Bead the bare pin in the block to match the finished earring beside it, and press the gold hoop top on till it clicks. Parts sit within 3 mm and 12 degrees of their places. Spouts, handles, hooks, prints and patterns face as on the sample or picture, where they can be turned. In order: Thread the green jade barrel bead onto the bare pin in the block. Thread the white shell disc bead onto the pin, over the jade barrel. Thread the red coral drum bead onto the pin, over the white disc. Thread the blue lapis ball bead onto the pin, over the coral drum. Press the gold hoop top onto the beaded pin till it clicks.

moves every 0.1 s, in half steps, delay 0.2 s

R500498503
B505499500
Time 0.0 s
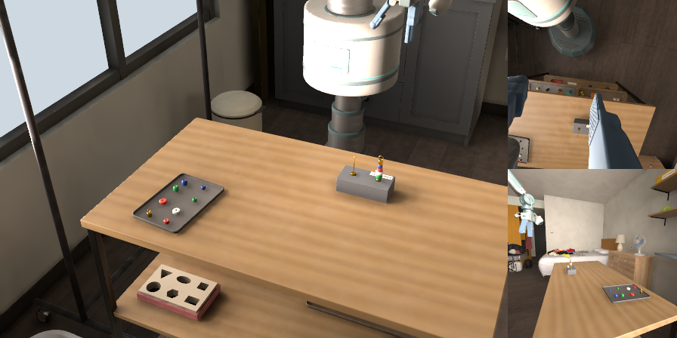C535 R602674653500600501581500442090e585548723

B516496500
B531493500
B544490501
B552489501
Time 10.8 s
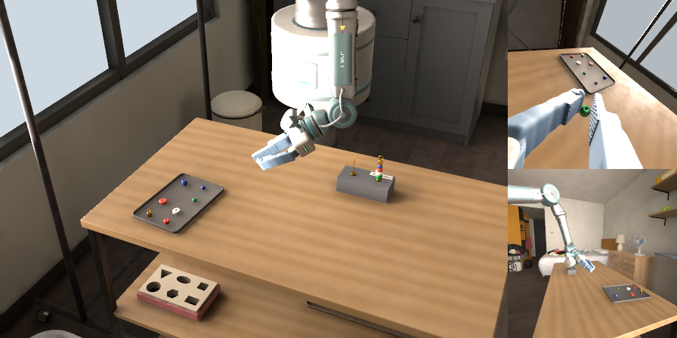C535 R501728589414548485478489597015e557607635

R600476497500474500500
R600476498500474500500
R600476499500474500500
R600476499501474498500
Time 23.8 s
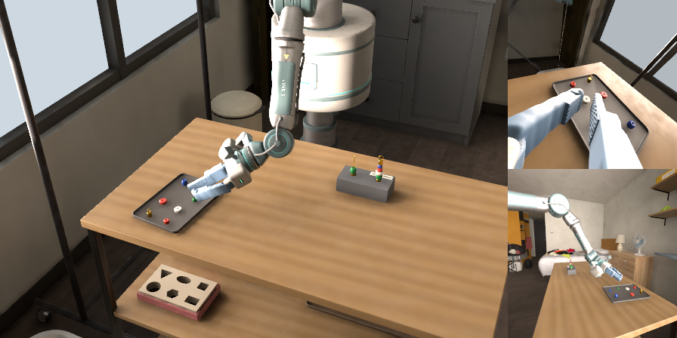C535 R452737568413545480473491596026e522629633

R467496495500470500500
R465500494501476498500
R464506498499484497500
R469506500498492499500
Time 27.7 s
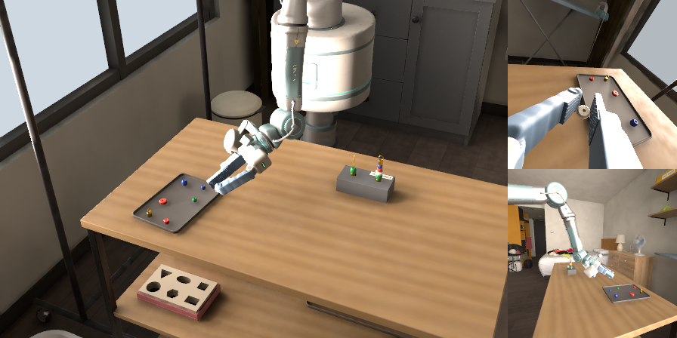C535 R472734571422545457448492585019e530616634

R598478521500498500500
R598478521
R599476520500498500500
R599478520
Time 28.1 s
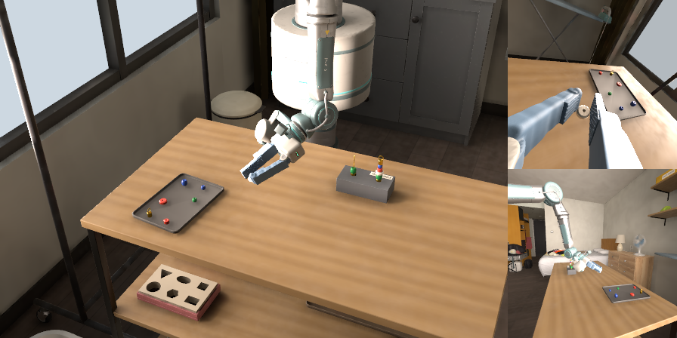C535 R496729576423545456447492584019e545610634

R597478519500498500500
R597478520
R597478520500498500500
R597478521
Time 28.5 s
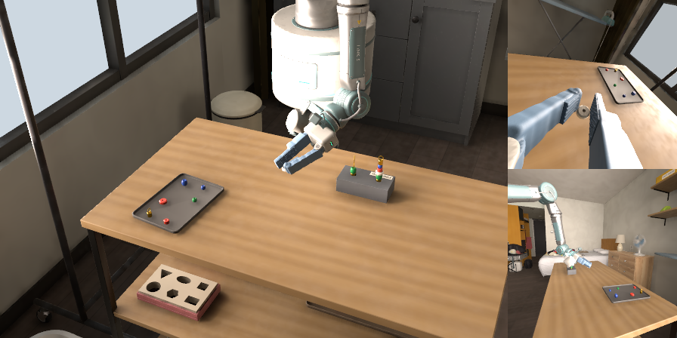C535 R518725580423545454446491583019e561605637

R597478521500498500500
R595476520
R595478521500498500500
R589486519
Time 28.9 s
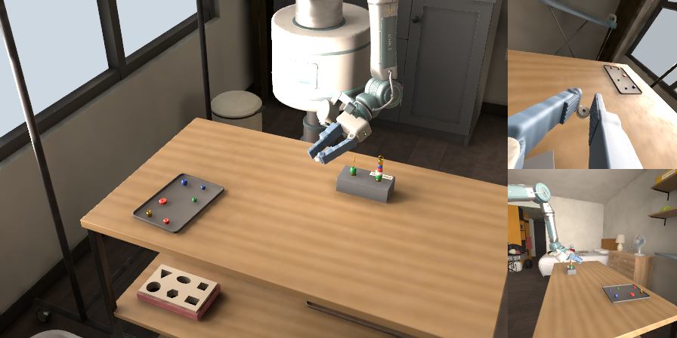C535 R539720584424545453444491583019e577601642

R578496518501498498500
R554502512
R532506508
R513504506
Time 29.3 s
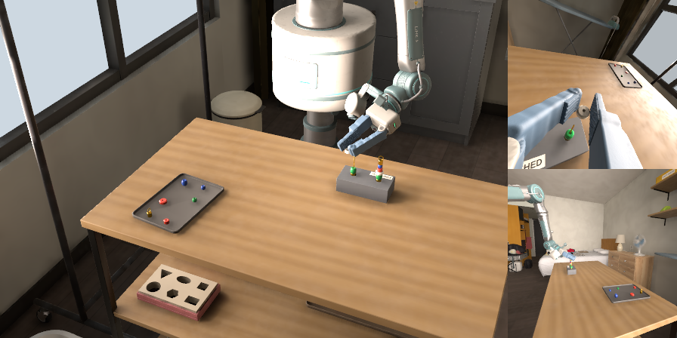C535 R554720587425545453443491582019e589601647

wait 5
R499498502
hold
hold
hold
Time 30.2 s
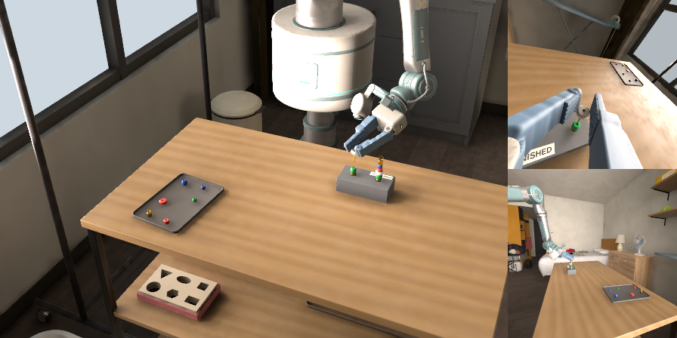C535 R555721587425546453443491582019e590602647

hold
R499502504
R499508504
R500508503
R500508503
R500508503
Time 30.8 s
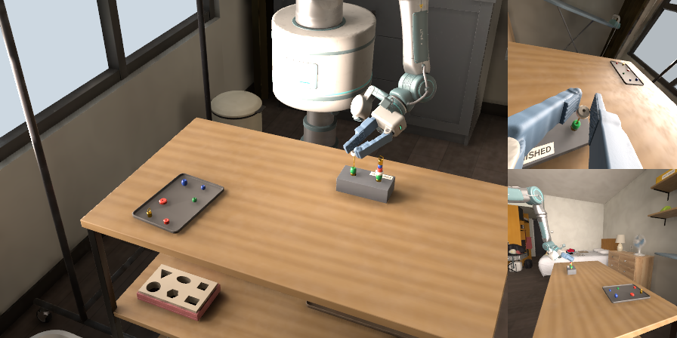C535 R555722587425546453443491582019e590603647

R497508503
R498508503
R500508503
R500508503
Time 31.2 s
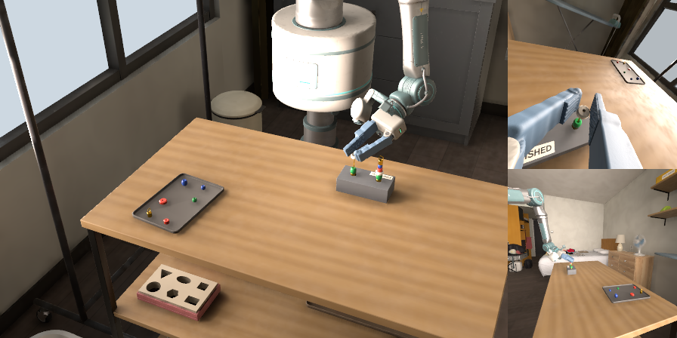C535 R555725587425546453443491582019e591605646

R500508503
R499508502
R499508502
R500510503
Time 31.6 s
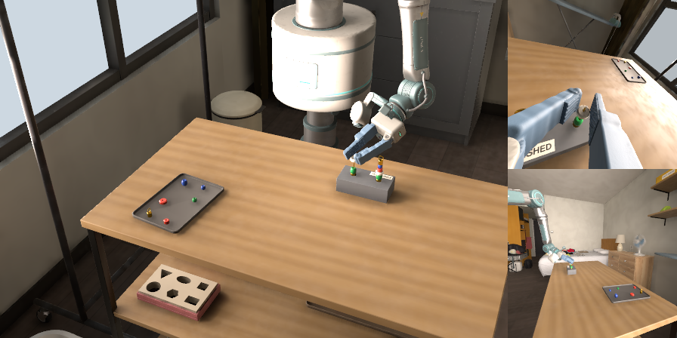C535 R555727587425546453443491582019e591608645

R500508503
R500508503
R497508503
R497508503
